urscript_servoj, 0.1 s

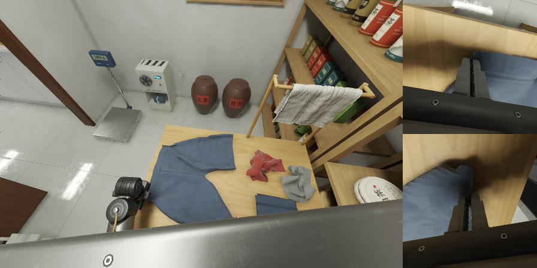R joints -16 25 -59 125 -9 -96 158, 124 -116 847, -1 0 -100, -100 -5 1, 7. L joints -16 -3 2 114 -11 -98 82, 308 243 832, 0 -1 -100, 96 -28 0, 3. Torso joints 915. Base. Head -6 54. Camera 123 -7 1601, 58 -6 -81, -10 -100 0
servoj([-0.2773, 0.4341, -1.0211, 2.1822, -0.1591, -1.6752, 2.7606]) # right
rq_move(240) # right
servoj([-0.2721, -0.0450, 0.0363, 1.9822, -0.1978, -1.7103, 1.4359]) # left
rq_move(248) # left
set_torso([0.915])
set_base([0.000, 0.000, 0.0000])
set_head([-0.0984, 0.9486])

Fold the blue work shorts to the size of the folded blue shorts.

servoj([-0.3018, 0.4083, -0.9658, 2.2445, -0.1352, -1.7457, 2.5827]) # right
rq_move(238) # right
servoj([-0.2720, -0.0440, 0.0355, 1.9820, -0.1979, -1.7104, 1.4371]) # left
rq_move(255) # left
